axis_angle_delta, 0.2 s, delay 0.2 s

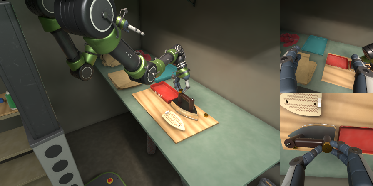R 648 -102 1043, 0 0 -100, 1 100 0, 18, tips 0 -18 146, 12 17 147, -12 17 147. L 550 224 1359, 82 0 -58, 0 -100 1, 126, tips 0 75 145, 12 -74 147, -12 -74 147. Base. Camera -109 -708 1646, 49 68 -55, 79 -61 -4

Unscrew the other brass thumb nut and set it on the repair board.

right position: 0.1 0.0 0.1; rotation: 0.01 0.01 1.00 50.4; gripper: 0.1; thumb: 0.0 1.1 -0.5; index: 0.0 -1.0 -0.3; middle: 0.0 -1.0 -0.4
left position: -0.1 -0.1 0.0; rotation: 0.36 -0.93 -0.12 0.1
base: 0.0 0.0 0.0
